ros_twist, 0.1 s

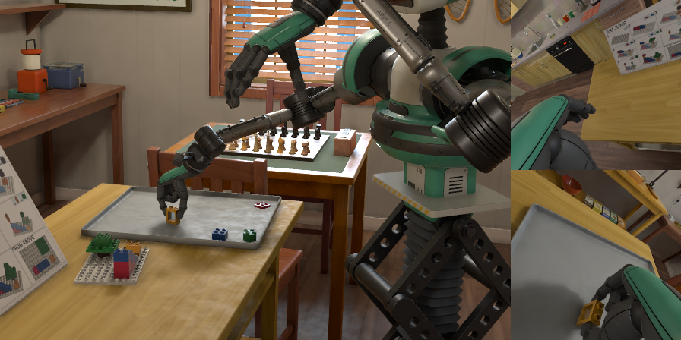R 495 -387 34, 0 -1 -100, 67 -74 0, 17, tips 15 24 124, 15 68 126, 6 44 74, -10 40 66, -22 39 59. L 460 291 440, 0 0 -100, -100 0 0, 96, tips 15 12 123, 21 -106 124, 4 -106 125, -13 -107 122, -28 -104 102. Base. Camera 806 1405 637, -27 -93 -26, -96 28 2

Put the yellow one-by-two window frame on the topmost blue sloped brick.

right_twist: {linear: {x: 0.000, y: 0.000, z: 0.000}, angular: {x: 0.00, y: 0.00, z: 0.00}}
right_gripper: {position: 0.002}
right_thumb: {thumb_x: 0.010, thumb_y: 0.091, thumb_z: -0.009}
right_index: {index_x: 0.010, index_y: -0.077, index_z: -0.018}
right_middle: {middle_x: 0.001, middle_y: -0.001, middle_z: -0.012}
right_ring: {ring_x: 0.000, ring_y: 0.000, ring_z: -0.014}
right_little: {little_x: 0.000, little_y: 0.000, little_z: 0.000}
left_twist: {linear: {x: 0.000, y: 0.000, z: 0.000}, angular: {x: 0.00, y: 0.00, z: 0.00}}
left_gripper: {position: 0.096}
left_thumb: {thumb_x: 0.000, thumb_y: 0.000, thumb_z: 0.000}
left_index: {index_x: 0.000, index_y: 0.000, index_z: 0.000}
left_middle: {middle_x: 0.000, middle_y: 0.000, middle_z: 0.000}
left_ring: {ring_x: 0.000, ring_y: 0.000, ring_z: 0.000}
left_little: {little_x: 0.000, little_y: 0.000, little_z: 0.000}
cmd_vel: {linear: {x: 0.000, y: 0.000}, angular: {z: 0.00}}
